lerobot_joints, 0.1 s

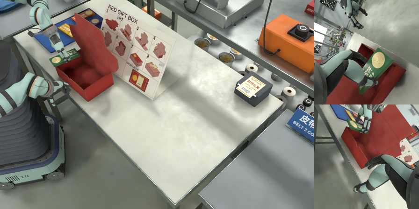R joints 14 80 -13 119 108 -64 -2, 411 -312 931, 0 0 -100, 64 77 0, 63, tips 12 1 105, 18 76 106, 4 77 105. L joints 62 27 -57 110 70 -88 40, 432 -55 922, 17 8 -98, -40 92 1, 50, tips 13 -7 105, 18 -69 105, 4 -70 105. Torso joints 255. Base. Camera 636 -1170 1870, 13 61 -78, 98 -22 -1
{"right_j1.pos": 13.9, "right_j2.pos": 80.0, "right_j3.pos": -12.6, "right_j4.pos": 118.7, "right_j5.pos": 107.6, "right_j6.pos": -63.9, "right_j7.pos": -2.1, "right_grip.pos": 78, "right_thumb_x.pos": 12.3, "right_thumb_y.pos": 0.9, "right_thumb_z.pos": 104.6, "right_index_x.pos": 18.3, "right_index_y.pos": 76.5, "right_index_z.pos": 105.8, "right_middle_x.pos": 3.8, "right_middle_y.pos": 77.0, "right_middle_z.pos": 105.5, "left_j1.pos": 61.6, "left_j2.pos": 26.7, "left_j3.pos": -56.5, "left_j4.pos": 110.2, "left_j5.pos": 69.5, "left_j6.pos": -87.6, "left_j7.pos": 39.9, "left_grip.pos": 62, "left_thumb_x.pos": 13.1, "left_thumb_y.pos": -6.6, "left_thumb_z.pos": 104.7, "left_index_x.pos": 17.9, "left_index_y.pos": -69.0, "left_index_z.pos": 105.3, "left_middle_x.pos": 3.5, "left_middle_y.pos": -69.6, "left_middle_z.pos": 105.1, "t1.pos": 254.6, "forward.pos": 0.0, "left.pos": 0.0, "turn_left.pos": 0.0}

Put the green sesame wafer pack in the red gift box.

{"right_j1.pos": 13.9, "right_j2.pos": 80.0, "right_j3.pos": -12.5, "right_j4.pos": 118.7, "right_j5.pos": 107.6, "right_j6.pos": -63.9, "right_j7.pos": -2.1, "right_grip.pos": 78, "right_thumb_x.pos": 12.4, "right_thumb_y.pos": 1.0, "right_thumb_z.pos": 104.6, "right_index_x.pos": 18.3, "right_index_y.pos": 76.5, "right_index_z.pos": 105.7, "right_middle_x.pos": 4.3, "right_middle_y.pos": 76.4, "right_middle_z.pos": 105.5, "left_j1.pos": 63.8, "left_j2.pos": 19.5, "left_j3.pos": -58.5, "left_j4.pos": 103.1, "left_j5.pos": 62.4, "left_j6.pos": -90.9, "left_j7.pos": 49.7, "left_grip.pos": 44, "left_thumb_x.pos": 12.8, "left_thumb_y.pos": -17.9, "left_thumb_z.pos": 103.6, "left_index_x.pos": 17.6, "left_index_y.pos": -62.7, "left_index_z.pos": 104.3, "left_middle_x.pos": 3.6, "left_middle_y.pos": -65.2, "left_middle_z.pos": 104.6, "t1.pos": 254.7, "forward.pos": 0.0, "left.pos": 0.2, "turn_left.pos": 0.0}
